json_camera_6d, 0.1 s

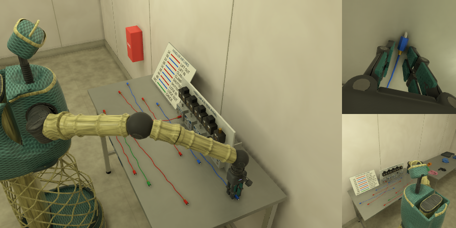R 313 387 1701, 0 79 61, -89 27 -35, 29. Base. Camera 1368, 0 -79 -61
{"arm": {"position": [0.313, 0.387, 1.701], "rotation": [0.446, 0.546, -0.709, -0.895, 0.273, -0.353], "gripper": 0.029}, "base": [0.000, 0.000, 0.000]}

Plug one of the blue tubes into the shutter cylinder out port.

{"arm": {"position": [0.313, 0.387, 1.701], "rotation": [0.446, 0.545, -0.710, -0.895, 0.273, -0.353], "gripper": 0.001}, "base": [0.000, 0.000, 0.000]}
